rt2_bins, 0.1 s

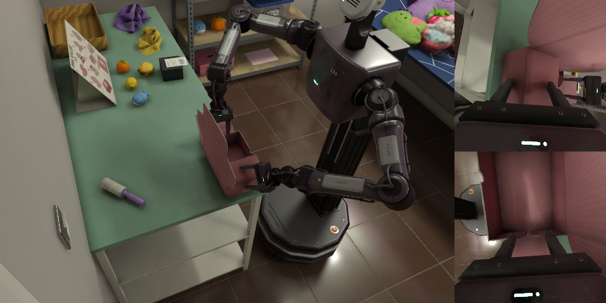R 471 -168 872, 2 28 -96, 100 0 2, 61. L 467 83 869, 48 -66 -58, 0 -66 75, 74. Base. Camera 926 847 2015, -29 -60 -75, -92 39 4

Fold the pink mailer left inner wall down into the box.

0 128 128 128 128 128 128 107 128 125 125 154 129 128 88 128 128 128
